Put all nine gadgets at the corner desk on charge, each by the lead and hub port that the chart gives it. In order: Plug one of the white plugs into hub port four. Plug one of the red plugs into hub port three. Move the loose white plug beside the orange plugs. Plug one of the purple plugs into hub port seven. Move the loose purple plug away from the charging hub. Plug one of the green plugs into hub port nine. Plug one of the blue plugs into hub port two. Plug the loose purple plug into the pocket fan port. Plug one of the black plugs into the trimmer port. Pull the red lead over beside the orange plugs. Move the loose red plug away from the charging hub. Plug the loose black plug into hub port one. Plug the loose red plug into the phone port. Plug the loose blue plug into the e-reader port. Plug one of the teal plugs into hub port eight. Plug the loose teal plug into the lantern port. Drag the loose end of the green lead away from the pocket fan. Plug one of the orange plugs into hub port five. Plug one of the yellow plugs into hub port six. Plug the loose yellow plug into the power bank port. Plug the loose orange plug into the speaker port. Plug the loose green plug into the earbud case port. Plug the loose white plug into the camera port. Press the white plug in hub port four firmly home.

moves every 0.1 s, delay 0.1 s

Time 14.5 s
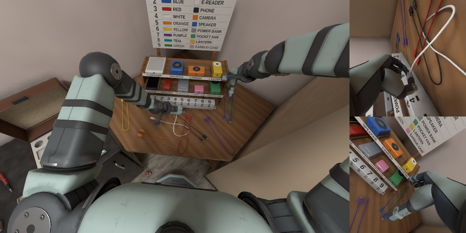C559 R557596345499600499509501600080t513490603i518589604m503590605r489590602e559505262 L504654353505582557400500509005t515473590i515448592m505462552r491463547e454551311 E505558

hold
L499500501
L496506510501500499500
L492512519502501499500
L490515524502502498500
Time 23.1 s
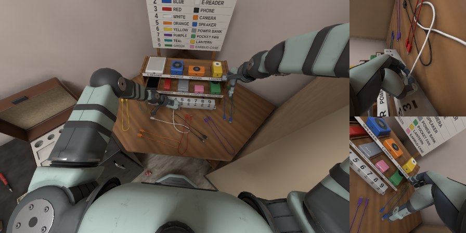C559 R558596345499600499509501600080t513490603i518589604m503590605r489590602e560505263 L500662365510588546402500520001t515472591i516454592m505464559r491466553e452564314 E505558

L501499507r500500498
L502499511
L502499514i502513492m500500497r500500498
L502498516
L500498515
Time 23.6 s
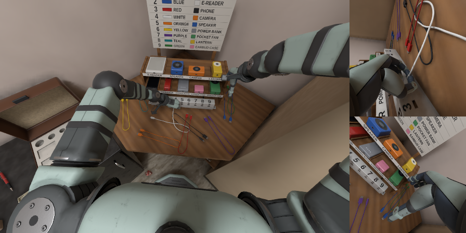C559 R558596346499600500509500600080t513490603i518589604m503590605r489590602e560505264 L501662368510589545402500521000t517470590i517457590m506464556r491466550e452566315 E505558

L499497515m500499498r500499498
hold
hold
L497497509
L496497504t498490495i501510495r500499499
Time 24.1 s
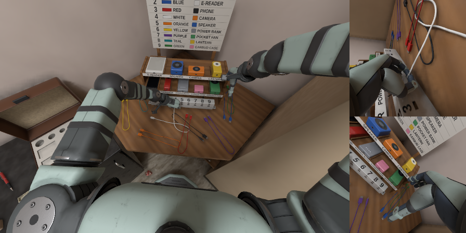C559 R558596346499600500509500600080t513490603i518589604m503590605r489590602e560506265 L501662369510589545402501521000t518469589i517457590m506463553r491465548e452568316 E505558

L496497503502500502500t498493497i501506497m500500502r500500501
L496496503502500503500t498497499i499500500m500500505r500501504
L497496503502500503500t497505501i498493501r500502506
L498496502501500503500t496502502i497495501m500501507r500502506
L499491501502500505500t496507502i498493501m500500505r500501504
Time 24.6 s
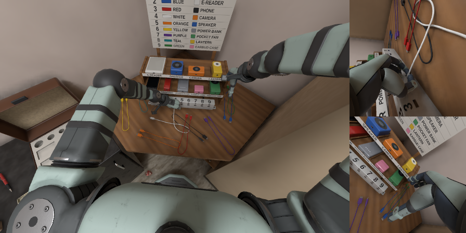C559 R557596345499600499509501600080t513490603i518589604m503590605r489590602e559505263 L500662367507588546402496521000t517469589i516452591m506463557r491466552e453564314 E505558

L500485498502500506500t496510502i497491500m500500504
L502474492501500502500t498510500i497489499
L505462484499500496500t500500499i498497498
L503467472492498497500t501498499i500501499
L506478466485497500500i500504500
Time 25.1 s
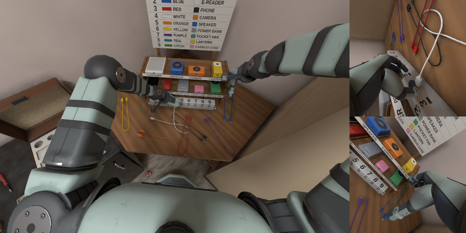C559 R557596344499600499509501600080t513490603i518589604m503590605r489590602e559505262 L500651362504589546402494521013t513477591i514441591m506463562r491467555e455553311 E505558

L512485460479496501500i501503500
L518491455475496501500i500502500
L522500453475497501500
L524509453478498501500i500501500
L524518455487498501500e512513503
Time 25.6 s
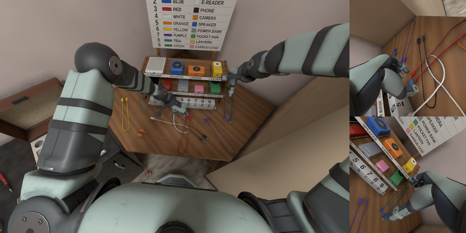C559 R557596345499600499509501600080t513490603i518589604m503590605r489590602e559505263 L509648339501600508401499516009t514475590i515445591m506463562r491467555e457544308 E505558

L523524458
L520525466499500500500
L515521475
L507512487
hold
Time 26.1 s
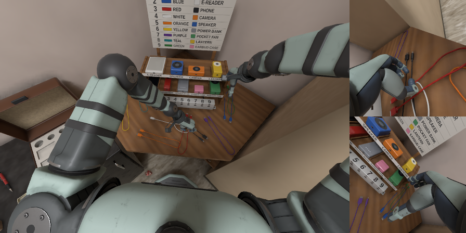C559 R557596345499600499509501600080t513490603i518589604m503590605r489590602e559505263 L519659321500600500401500514009t514475590i515446591m506463562r491467555e465550309 E505558

hold
hold
L500499499
hold
L500504497
L500514494
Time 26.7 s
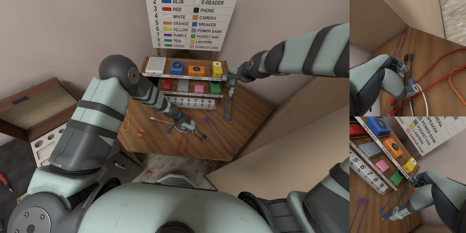C559 R557596345499600499509501600080t513490603i518589604m503590605r489590602e559505263 L520660321500600500401500514009t514475590i515446591m506463562r491467555e466551309 E505558

L500520493
L499520496
L499516498
L499511499
L500506499
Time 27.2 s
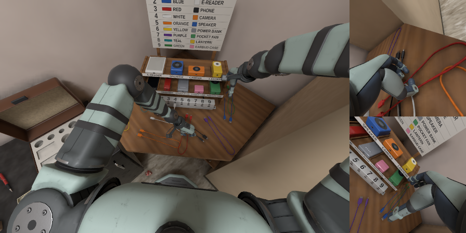C559 R557596345499600499509501600080t513490603i518589604m503590605r489590602e559505263 L520669319500600500401500514009t514475590i515446591m506463562r491467555e467558310 E505558

hold
hold
Lt500499500i500502500
Lt500496500i500505500
hold
L499500499i500505500
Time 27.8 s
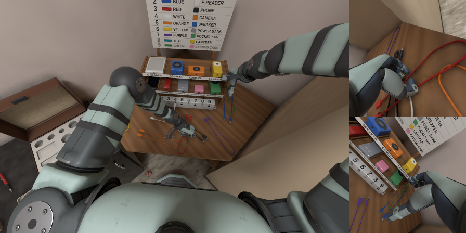C559 R557596345499600499509501600080t513490603i518589604m503590605r489590602e559505263 L520670319500600500401500514006t514474590i515448592m506463562r491467555e467560310 E505558

Lt500498500i500505500
Li501505500
Lt500498500i501505500
Lt500497500i501505499
Lt500496500i500505499
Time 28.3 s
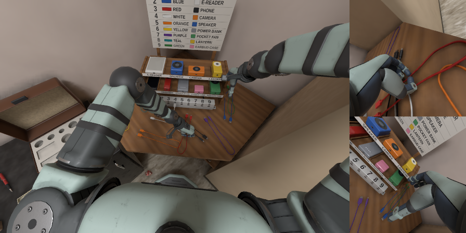C559 R557596345499600499509501600080t513490603i518589604m503590605r489590602e559505263 L520670319500600500401500514000t514470590i516455592m506463562r491467555e467560310 E505558

Lt500496500i500504499
Lt500496500i501505499
Lt500498499i500503499
Lt501494497i502506496m500500498r500499499
Lt501490494i502510493m500500497r500500497
Lt501489493i501511492
Lt500489494i499510493m500500497r500500498
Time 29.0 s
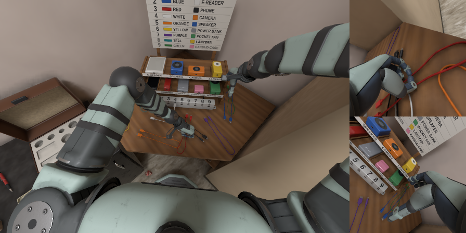C559 R557596345499600499509501600080t513490603i518589604m503590605r489590602e559505263 L520670319500600500401500514000t516469591i519458592m506463561r491466554e467560310 E505558

Li501510493m500500497r500500498
Lr500500498
Lm500500497r500500498
L500499498r500500498
L499497493m500500498r500499498
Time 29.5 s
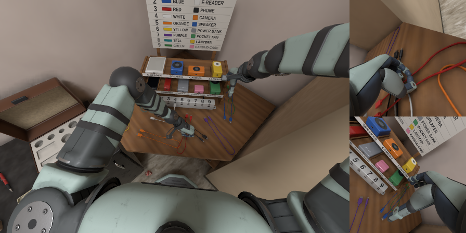C559 R557596345499600499509501600080t513490603i518589604m503590605r489590602e559505263 L520670319500600500401500514000t515469591i516458592m506463556r491466550e467560311 E505558

L499494485m500500498r500499498
L499494478m500500498r500499498
L499495474
L499497473m500499499r500499499
L499498473m500499499r500499499
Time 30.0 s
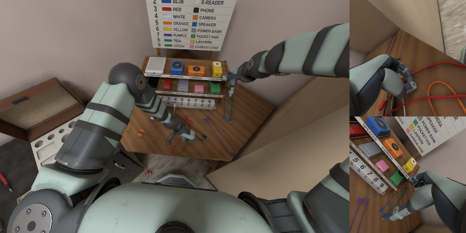C559 R557596345499600499509501600080t513490603i518589604m503590605r489590602e559505263 L519668310500600500401500514000t515469591i516458592m506463553r491465548e469556309 E505558

L498499473
L498499473
L499499473e498501501
L499500473e494504503
L499501472e498505502
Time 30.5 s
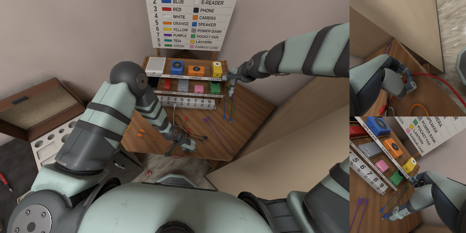C559 R557596345499600499509501600080t513490603i518589604m503590605r489590602e559505263 L519668296500600500401500514000t515469591i516458592m506462553r491464547e470555309 E505558

L499501473e503505500
L499502478e504505500
L499503483e499508502
L499502490e496506503
Le496503502
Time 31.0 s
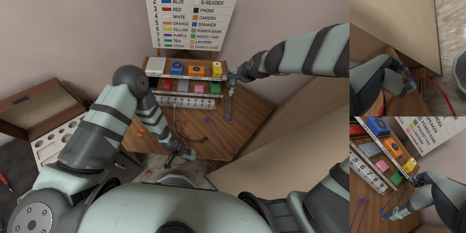C559 R557596345499600499509501600080t513490603i518589604m503590605r489590602e559505263 L519669285500600500401500514000t515469591i516458592m506462553r491464547e470558309 E505558

hold
hold
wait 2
Lt501494496i501504495m500501502r500500502
Lt500503499i499494499m500502506r500502505
Lt500509501i499487500m500501508r500501506
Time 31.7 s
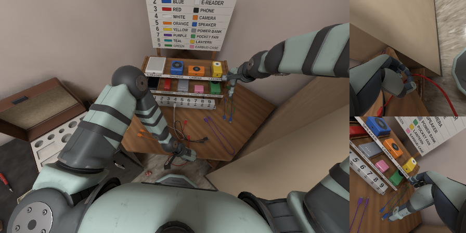C559 R557596345499600499509501600080t513490603i518589604m503590605r489590602e559505263 L519669285500600500401500514000t515468590i516457591m506462554r491464548e470559310 E505558

Lt500510501i498486501m500500505
Lm500500502r500501505
Li500496500m499500503
Li500499500
hold
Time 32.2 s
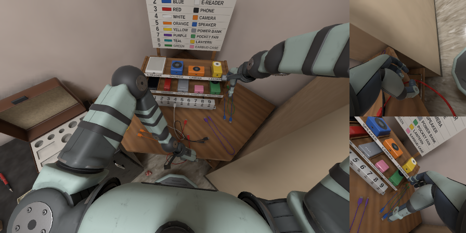C559 R557596345499600499509501600080t513490603i518589604m503590605r489590602e559505263 L519669285500600500401500514012t514478591i514443592m505464561r491467555e470559310 E505558

Lm500500501
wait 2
L500499499
L500494499
L500487499
L499478499
L499472499
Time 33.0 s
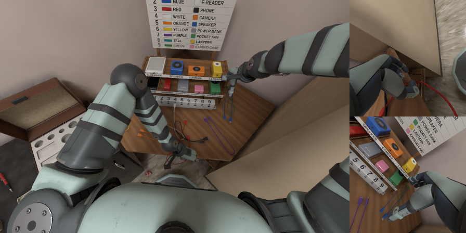C559 R557596345499600499509501600080t513490603i518589604m503590605r489590602e559505263 L519667285500600500401500514013t514478591i514443592m505464563r491467556e470556309 E505558

L499468499
L500469499
L499480499
hold
hold
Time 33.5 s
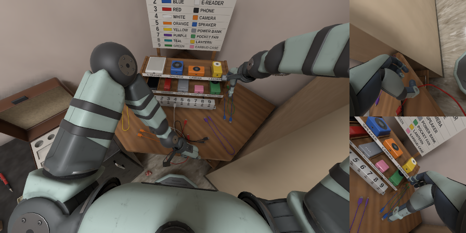C559 R557596345499600499509501600080t513490603i518589604m503590605r489590602e559505263 L519653285500600500401500514013t514478591i514443592m505464563r491467556e467542305 E505558

hold
hold
L500491514t500501500i500499500
L500483530t500502500i500498500
L499482544
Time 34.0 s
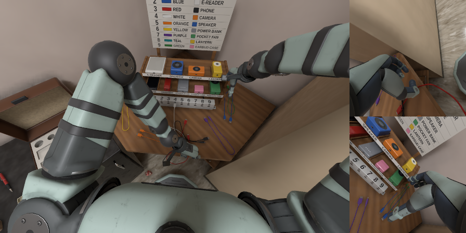C559 R557596345499600499509501600080t513490603i518589604m503590605r489590602e559505263 L519651287500600500401500514013t514479591i514443592m505464563r491467556e466540305 E505558

L498486550502501499500
L498493554510503498500
L498500554518504497500
L498506552523505496500
L498511552525506495500
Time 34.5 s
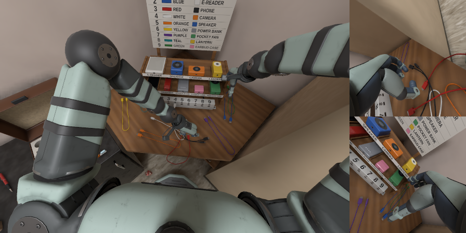C559 R557596345499600499509501600080t513490603i518589604m503590605r489590602e560505263 L518646314503599513402501518016t514480591i514441592m505464563r491467556e460537304 E505558

L497518550526506494500
L497524547524505494500
L497524539518504495500
L498519528512503497500
L499511514
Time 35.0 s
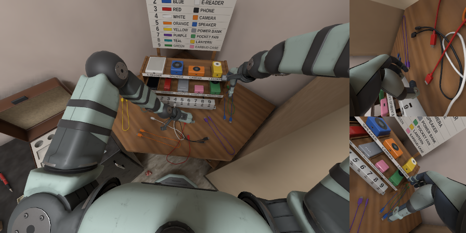C559 R557596345499600499509501600080t513490603i518589604m503590605r489590602e560505263 L517655340514585551404500528016t514480591i514441592m505464563r491467556e459551310 E505558

L500503503502500499500
hold
L500499499
hold
L500501499
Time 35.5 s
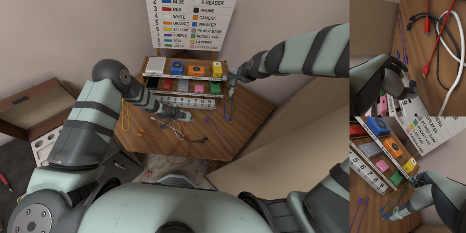C559 R557596345499600500509501600080t513490603i518589604m503590605r489590602e559505263 L517658345516582555404500529016t514480591i514441592m505464563r491467556e458556312 E505558

L499510495500501500500
L498520492
L498522493e498522504
L499518497
L499513499
